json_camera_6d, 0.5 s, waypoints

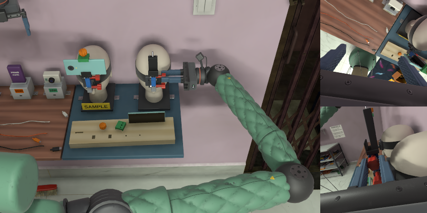R 16 -116 1409, -100 1 0, -1 -75 66, 23. L -517 -249 1270, 1 69 73, 96 -20 18, 110. Camera 1184, -1 -69 -73
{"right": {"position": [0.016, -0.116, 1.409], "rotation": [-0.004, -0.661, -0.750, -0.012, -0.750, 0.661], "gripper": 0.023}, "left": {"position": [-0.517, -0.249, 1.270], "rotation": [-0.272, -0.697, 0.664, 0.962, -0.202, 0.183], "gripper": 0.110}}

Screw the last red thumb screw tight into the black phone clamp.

{"right": {"position": [0.017, -0.115, 1.409], "rotation": [-0.011, -0.973, 0.230, -0.001, 0.230, 0.973], "gripper": 0.014}, "left": {"position": [-0.517, -0.249, 1.270], "rotation": [-0.273, -0.696, 0.664, 0.962, -0.202, 0.183], "gripper": 0.110}}
